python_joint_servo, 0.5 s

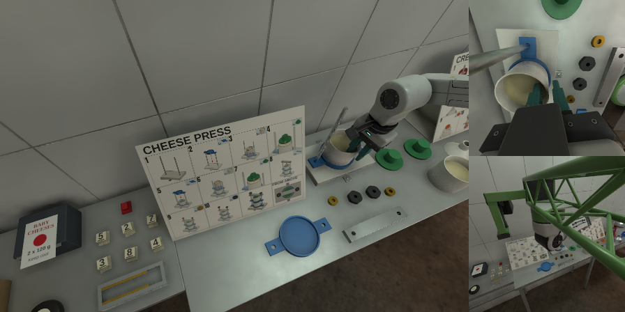R joints 74 85 -124 74 -85 56 -102, 736 -321 103, 0 0 -100, -98 -20 0, 24. Torso joints 606. Base. Camera 508 169 665, 52 -20 -83, -36 -93 0
arm.servo_j([1.297, 1.492, -2.160, 1.294, -1.480, 0.980, -1.780])
arm.gripper.move(0.024)
torso.move(0.606)
base.move(0.000, 0.000, 0.000)

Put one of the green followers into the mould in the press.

arm.servo_j([1.410, 1.602, -2.153, 1.500, -1.490, 0.988, -1.721])
